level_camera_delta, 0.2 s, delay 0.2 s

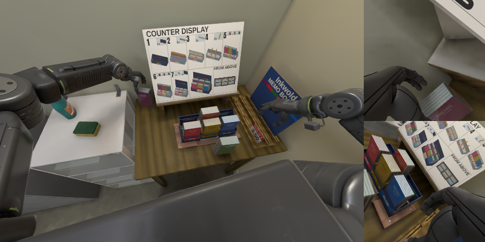R 340 415 279, 0 100 0, -58 0 82, 48, tips 13 9 104, 20 70 106, 5 69 105, -8 34 55, -18 33 50. L -218 463 515, 0 100 -1, -23 -1 -97, 67, tips 12 1 105, 20 -80 106, 5 -79 106, -8 -34 55, -18 -32 50. Base. Head -15 57. Camera 593, 0 84 54, 100 0 0

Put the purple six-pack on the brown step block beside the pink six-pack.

R500500500500500500499t500500500i500500500m500500500l500500500 L502507514501498500501t500500500i500500500m500500500r500500500l500500499 B500500500 E501500
